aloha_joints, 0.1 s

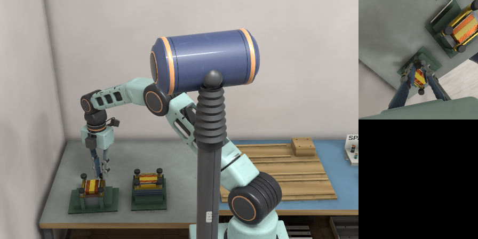R joints -47 52 -3 67 4 62 72, 463 447 98, -2 0 -100, -48 -87 1, 21. Torso joints 347. Base. Camera -963 244 1170, 85 -4 -52, -6 -100 -1
[-0.824, 0.903, -0.055, 1.177, 0.067, 1.074, 1.264, 0.15, 0.347, 0.000, 0.000, 0.000]

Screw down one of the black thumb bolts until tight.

[-0.884, 0.911, -0.162, 1.174, 0.146, 1.076, 1.673, 0.09, 0.347, 0.000, 0.000, 0.000]
